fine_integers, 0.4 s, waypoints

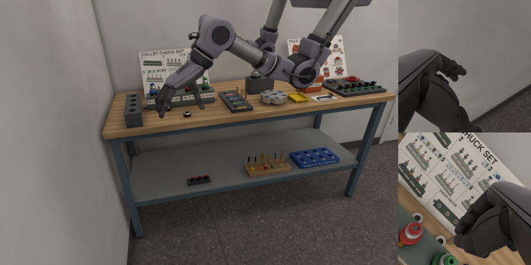R 414 -426 1054, -1 0 -100, 24 -97 -1, 2, tips 15 37 124, 21 51 125, 5 56 125, -12 43 56, -28 40 51. L 569 255 1086, 0 0 -100, -100 0 0, 96, tips 15 12 123, 26 -105 124, 5 -106 125, -16 -106 122, -40 -102 103. Base. Camera 612 882 1357, -12 -86 -49, -98 17 -5
41382,-42583,105444,-31146,-3724,98,178,1523,3667,12401,2073,5075,12496,500,5615,12511,-1174,4254,5586,-2777,4027,5079,56908,25496,108570,-22194,22197,9,9600,1503,1199,12308,2592,-10544,12443,500,-10621,12530,-1612,-10634,12168,-3972,-10203,10318,0,0,0

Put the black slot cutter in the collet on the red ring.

47549,-41625,104166,-31103,-4372,-10,0,1641,4833,12019,2075,4522,12275,500,4909,12195,-1164,4258,5579,-2756,4034,5072,56880,25491,108544,-22205,22226,1,9600,1500,1199,12308,2592,-10544,12443,500,-10621,12530,-1612,-10634,12168,-3972,-10203,10318,1,-23,3
